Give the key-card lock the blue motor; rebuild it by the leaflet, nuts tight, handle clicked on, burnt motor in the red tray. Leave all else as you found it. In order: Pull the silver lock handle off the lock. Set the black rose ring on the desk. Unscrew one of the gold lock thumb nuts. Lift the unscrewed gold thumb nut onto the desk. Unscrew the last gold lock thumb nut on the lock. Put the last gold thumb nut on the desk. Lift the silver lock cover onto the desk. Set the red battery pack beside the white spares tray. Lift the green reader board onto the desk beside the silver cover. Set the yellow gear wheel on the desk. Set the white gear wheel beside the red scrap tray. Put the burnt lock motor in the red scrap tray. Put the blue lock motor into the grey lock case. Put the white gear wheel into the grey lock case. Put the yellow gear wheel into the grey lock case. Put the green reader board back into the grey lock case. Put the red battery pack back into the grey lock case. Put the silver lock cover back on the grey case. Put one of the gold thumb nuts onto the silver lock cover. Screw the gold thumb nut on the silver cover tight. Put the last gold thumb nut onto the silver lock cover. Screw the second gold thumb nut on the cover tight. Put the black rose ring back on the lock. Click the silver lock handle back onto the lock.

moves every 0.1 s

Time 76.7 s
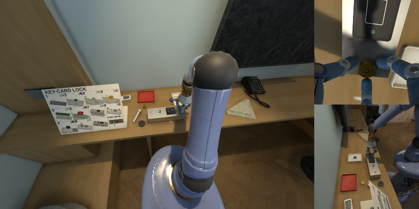C550 R542652370500600500525500597036t500475647i522513647m478513646e533535308

R500499500501561500500
R500500500501561500500
R501500499500560501500
R500500500500560501500
R500500500501561500500
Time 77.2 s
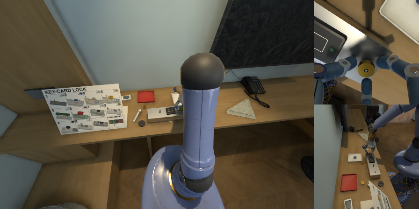C550 R543651370500600499598500521036t500475647i522513647m478513647e526536309

R500500500501561499500
R500500500500560500500t500501500
R500500500500560500500t500504498i495497498m505497498
R500500500500558500500t500502500i498499500m502499500
R500500499500540500500t500504500i497498500m503498500
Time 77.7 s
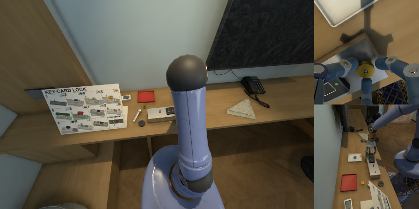C550 R543652370500600500553500415030t500477646i520512646m480512646e519538310

R500500500500520500500t500503501i498498501m502498501
Rt500504500i497498500m503498500
R500500500500502500500t500499500i496498500m504498500
Ri496498500m504498500
Ri500501500m501499500
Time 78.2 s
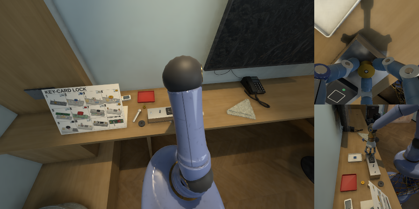C550 R543652370500600500537500407024t500478647i517509647m483510647e517539310

R500500500500495500500t500505499i496498498m504498498
R500500500500475500500t500510497i490495495m510495495
R501500500500453499500t500512495i486492493m513493493
R501499500500441499500
R500499500500439500500i489492493m514494493
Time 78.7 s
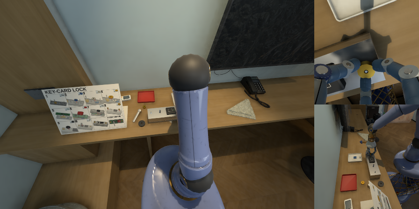C550 R543652370501600500582499442021t500481646i515510646m483508646e521537310

R500499500500439500500
R500499500500439500500m514495494
R500499500500439500500
R501499500499439500500
R500499500499439499500
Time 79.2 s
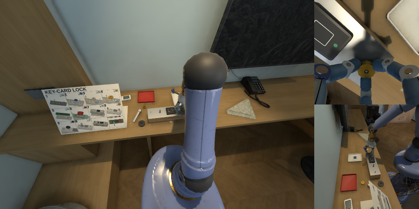C550 R542652370500600500588500548021t500481646i515510646m484508646e529536309

R500499500500439499500
R500499499500438500500i489491494m514496493
R500499500499438500500
R500499500499439500500
R500499500499438499500
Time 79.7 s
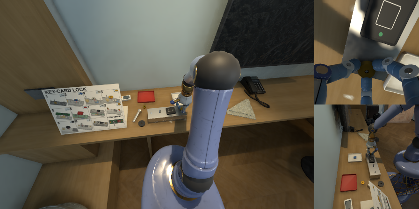C550 R542652370500600500495500600021t500481646i516509646m485509646e535535308

R500499499499439499500
R500499499499440500500
R500499499499439500500
R500499499499438499500
R500499499499439499500
